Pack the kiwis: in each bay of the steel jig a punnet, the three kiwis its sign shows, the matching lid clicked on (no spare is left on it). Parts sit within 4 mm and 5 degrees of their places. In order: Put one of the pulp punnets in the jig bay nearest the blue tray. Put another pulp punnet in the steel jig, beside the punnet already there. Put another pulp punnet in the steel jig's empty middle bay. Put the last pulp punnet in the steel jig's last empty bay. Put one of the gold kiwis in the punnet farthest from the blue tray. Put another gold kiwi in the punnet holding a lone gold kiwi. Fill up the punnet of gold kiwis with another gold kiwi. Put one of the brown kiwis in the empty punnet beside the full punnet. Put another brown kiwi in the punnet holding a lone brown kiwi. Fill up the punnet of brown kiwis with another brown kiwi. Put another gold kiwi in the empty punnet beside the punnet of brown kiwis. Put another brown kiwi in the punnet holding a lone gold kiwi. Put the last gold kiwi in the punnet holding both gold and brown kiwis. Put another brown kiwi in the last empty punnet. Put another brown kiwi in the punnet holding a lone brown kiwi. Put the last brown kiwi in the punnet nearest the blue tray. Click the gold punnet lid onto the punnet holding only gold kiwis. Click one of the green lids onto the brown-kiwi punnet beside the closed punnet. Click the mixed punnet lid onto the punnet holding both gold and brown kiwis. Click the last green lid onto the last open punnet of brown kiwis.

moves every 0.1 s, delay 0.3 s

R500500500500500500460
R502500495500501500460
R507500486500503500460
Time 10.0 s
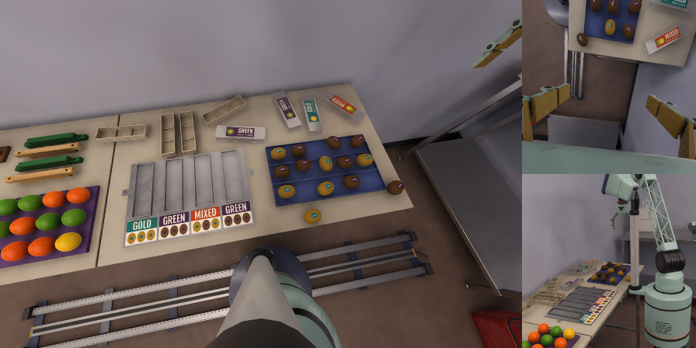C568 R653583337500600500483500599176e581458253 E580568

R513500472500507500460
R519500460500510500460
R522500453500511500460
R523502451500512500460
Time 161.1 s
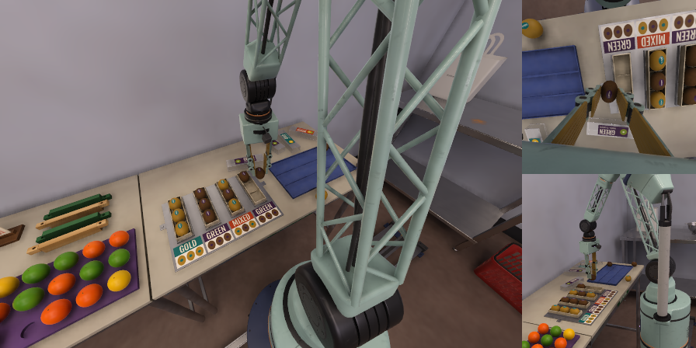C546 R499630381501600501404501473041e522448318 E470546

R489513495499492502500
R495512498499497502500
R499507500500499501500
R500503500
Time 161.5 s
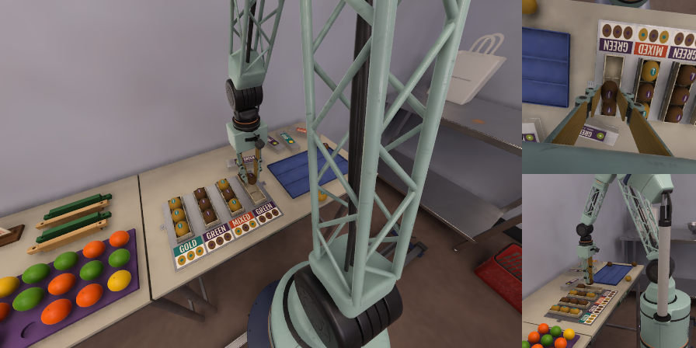C546 R490635377501600500412501452041e516450320 E470546

R500501499
hold
R500500500
hold
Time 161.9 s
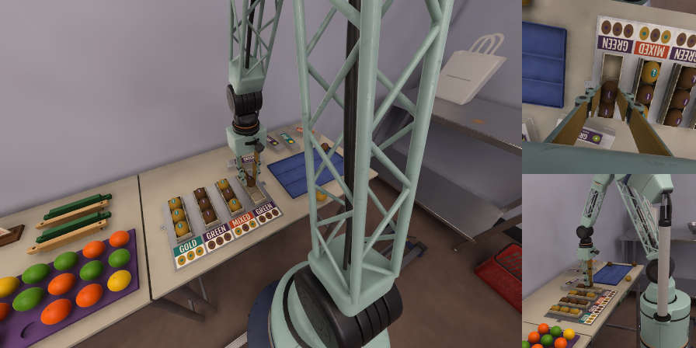C546 R489638376500600500413500451041e514451323 E470546

R500501500
R500505501500499500500
R500509501
R500512501
R500512500
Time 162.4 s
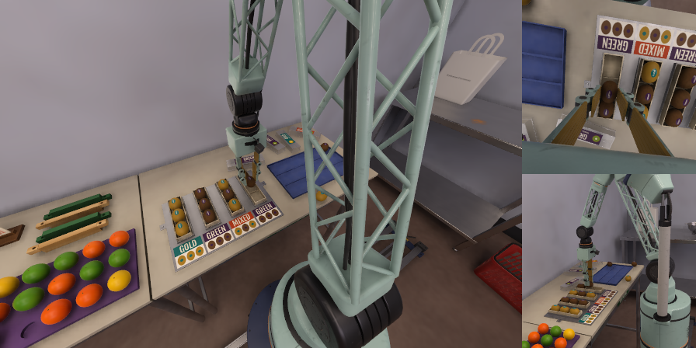C546 R489638376500600500413500451041e514451323 E470546

R500509500
R500505500500500500516
R500502499
R500501500
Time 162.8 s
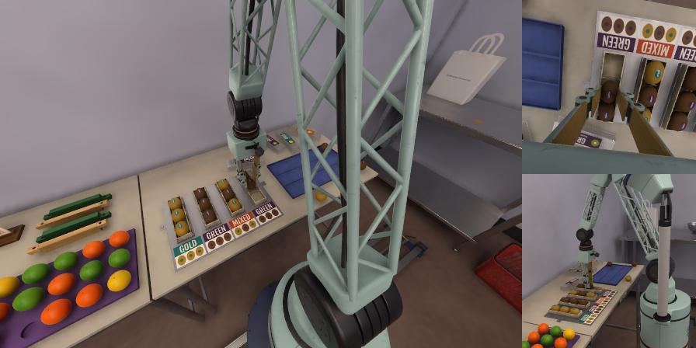C546 R489643377500600500413500450041e512453328 E470546

hold
hold
hold
hold
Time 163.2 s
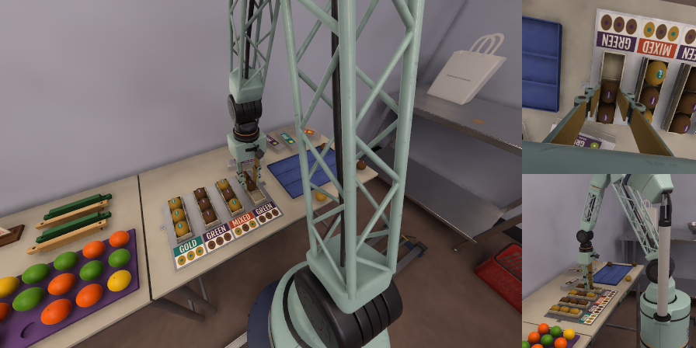C546 R489645377500600500413500450050e511454329 E470546

hold
R500490500
R502479501
R511469507500503500500
R522467515500506500500
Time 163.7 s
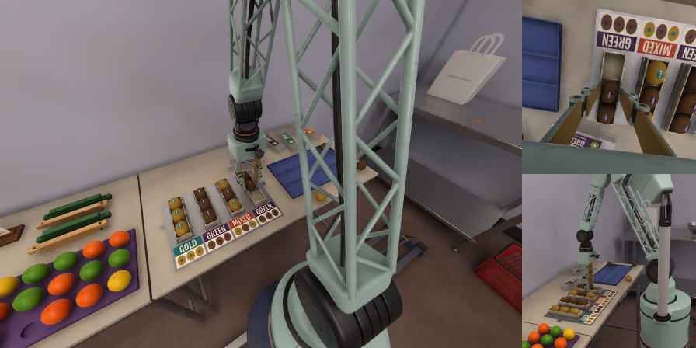C546 R489645377500600500413500450057e511454329 E470546

R533474523500508500500
R541485529500511500500
R545494532499512499500
R546498531500512498500
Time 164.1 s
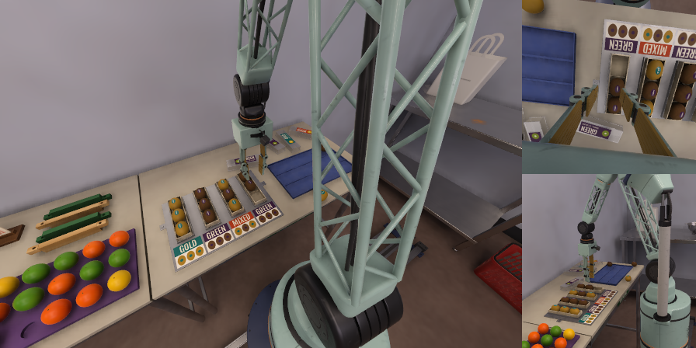C546 R494633380500600500411500454057e519449320 E470546

R545500532501512498500
R546501532501512498500
R546501532501512497500
R546501533501512497500
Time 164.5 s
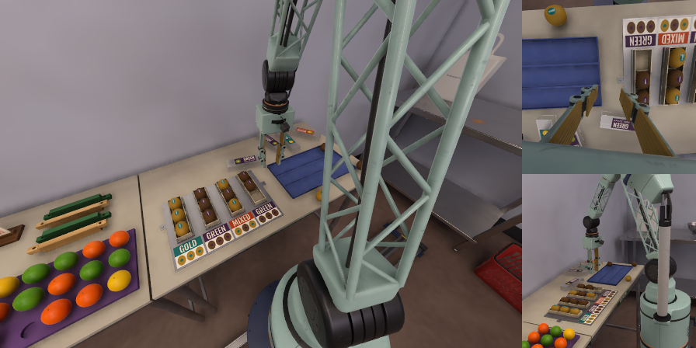C546 R515628395498600499404498472057e529449324 E470546

R546501532501512497500
R547501531501512498500
R546501532501513498500
R547501532501512497500
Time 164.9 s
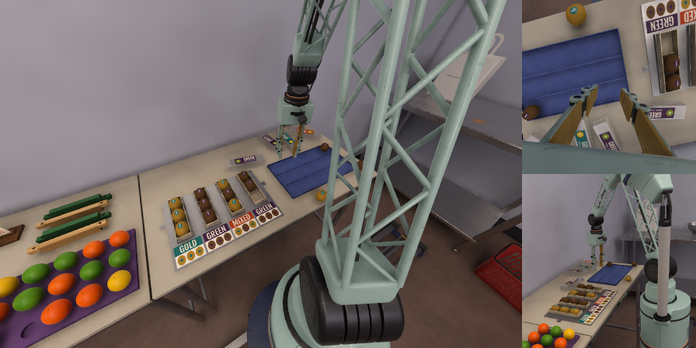C546 R535628409498600499401498489057e538453332 E470546

R546501532501512497500
R545501532501512498500
R546501532501512498500
R546502532501512498500
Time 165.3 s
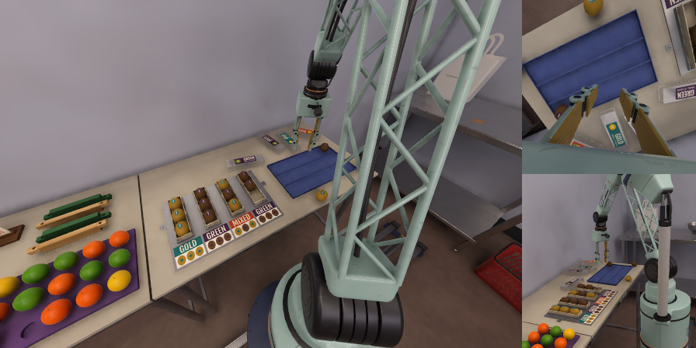C546 R555628422498600499400498508057e547457341 E470546

R546503532501512498500
R545505531502512498500
R541509528502511498500
R534513523501509498500
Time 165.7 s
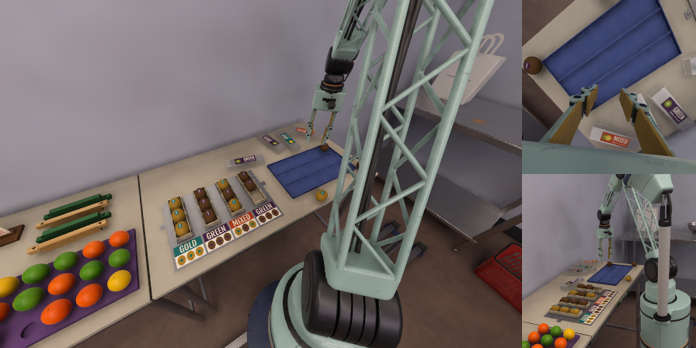C546 R575628436498600498403498526057e557463351 E470546

R521515516501505498500
R510513507502502498500
R503508502
R502505501501501498500
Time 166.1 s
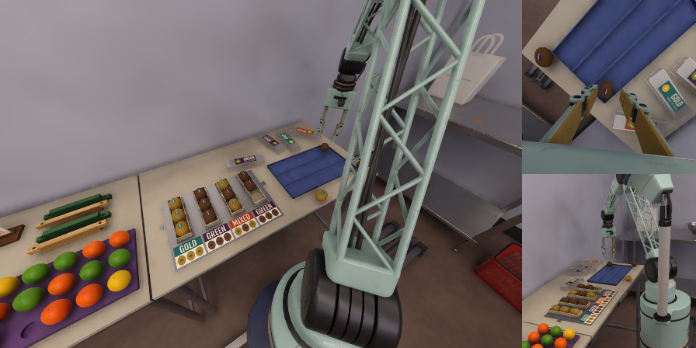C546 R591632447498600499408499540057e567471360 E470546

hold
hold
hold
hold
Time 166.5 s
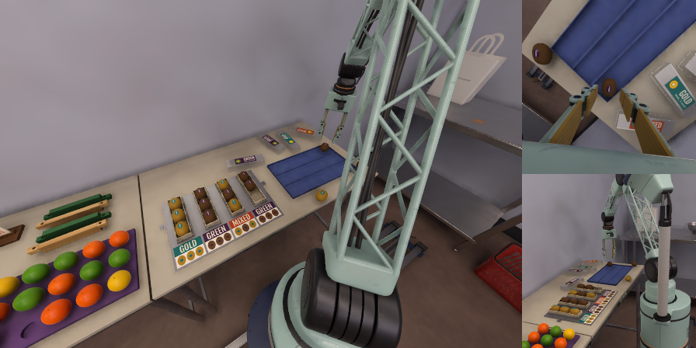C546 R593635448500600500409500541057e569473363 E470546

R499507500
R499514499500501500500
R499520499
R499521499
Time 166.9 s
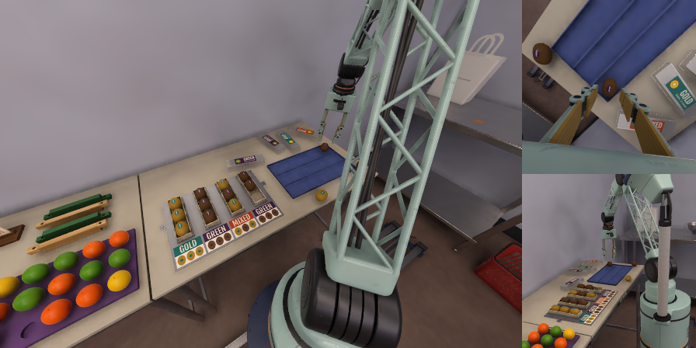C546 R593635449500600500409500541057e568473363 E470546

R500518500
R500511500
R500504500
hold
